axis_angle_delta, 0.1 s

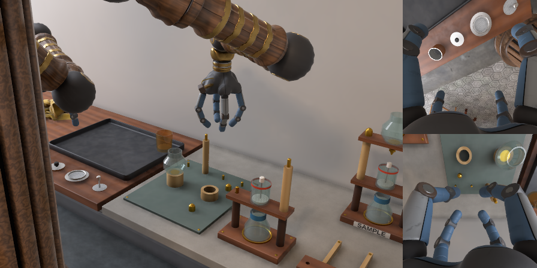R 706 -248 1014, -1 0 -100, 87 49 -1, 60, tips 0 -40 179, 40 0 179, 0 40 178, -40 0 179. L 560 332 995, 0 0 -100, 0 -100 0, 195, tips 0 110 179, 110 0 179, 0 -110 179, -110 0 179. Base. Camera -626 -664 1592, 86 31 -41, 35 -94 2

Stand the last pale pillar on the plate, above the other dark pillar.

right position: 3.5 3.6 -1.7; rotation: 0.08 -0.99 0.08 0.7; gripper: 6.0; thumb: 0.0 0.0 0.0; index: 0.0 0.0 0.0; middle: 0.0 0.1 0.1; ring: 0.0 0.0 0.0
left position: 0.0 0.0 0.0
base: 0.0 0.0 0.0
